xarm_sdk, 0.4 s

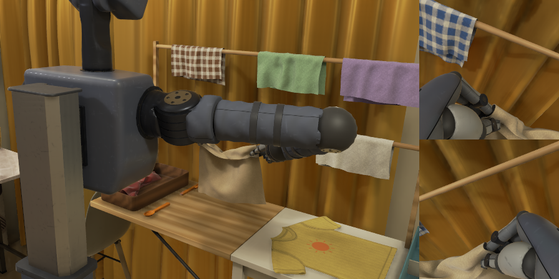R 511 -243 266, 27 83 -48, 96 -29 3, 0, tips 12 45 125, 23 51 126, 3 52 126, -10 43 56, -22 42 51. L 527 -32 266, 28 -79 -55, -94 -33 -1, 0, tips 16 -41 125, 25 -48 125, 5 -47 125, -10 -43 56, -22 -42 51. Base. Camera -715 -689 680, 86 43 -28, 46 -89 4
right.set_servo_cartesian([510.7, -243.0, 265.7, 176.6, -61.1, 76.1])
right.set_gripper_position(0)
right.move_thumb(12.3, 45.2, 124.9)
right.move_index(23.4, 50.5, 125.7)
right.move_middle(2.7, 52.3, 125.9)
right.move_ring(-10.0, 43.3, 55.7)
right.move_little(-21.7, 41.8, 50.6)
left.set_servo_cartesian([527.2, -31.8, 266.2, -178.7, -56.6, -71.7])
left.set_gripper_position(0)
left.move_thumb(15.6, -41.1, 125.0)
left.move_index(25.4, -48.1, 125.0)
left.move_middle(4.6, -46.9, 124.7)
left.move_ring(-10.1, -42.8, 55.6)
left.move_little(-22.1, -42.0, 50.5)
base.move(0.0, 0.0, 0.0)

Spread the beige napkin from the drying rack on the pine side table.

right.set_servo_cartesian([518.9, -246.1, 265.7, 179.6, -61.5, 85.9])
right.move_thumb(17.6, 70.4, 115.0)
right.move_index(20.7, 38.1, 121.0)
right.move_middle(4.7, 40.4, 119.6)
right.move_ring(-10.1, 43.5, 55.5)
right.move_little(-21.0, 41.0, 51.3)
left.set_servo_cartesian([539.3, -33.5, 267.1, -180.2, -55.6, -71.4])
left.move_thumb(18.0, -64.8, 114.7)
left.move_index(20.4, -37.4, 120.4)
left.move_middle(5.0, -37.2, 118.9)
left.move_ring(-10.6, -42.3, 56.0)
left.move_little(-21.7, -42.0, 50.5)
